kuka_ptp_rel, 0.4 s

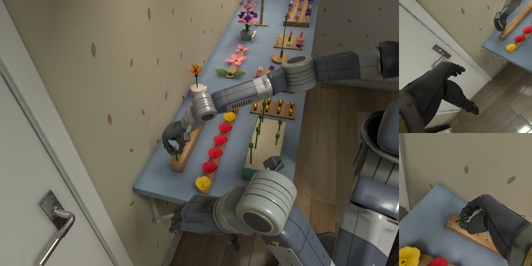R joints -19 72 -77 24 48 -47 39, 666 124 88, 0 0 -100, 97 25 0, 8, tips 14 35 125, 24 58 126, 7 57 125, -10 40 66, -21 39 59. L joints 90 52 -37 119 67 -111 -4, 334 422 303, 0 0 -100, -100 0 0, 96, tips 15 12 123, 21 -106 124, 4 -106 125, -13 -107 122, -28 -104 102. Torso joints 589. Base. Camera 148 676 872, 43 -59 -69, -84 -54 -6

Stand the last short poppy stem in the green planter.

R: PTP_REL {A1 0.46, A2 0.33, A3 0.02, A4 1.02, A5 -0.15, A6 -0.77, A7 0.26}
R: GRIP(0.0)
R: SET_middle({middle_x -1.0, middle_y -0.4, middle_z 0.1})
R: SET_little({little_x -0.2, little_y 0.0, little_z -1.1})
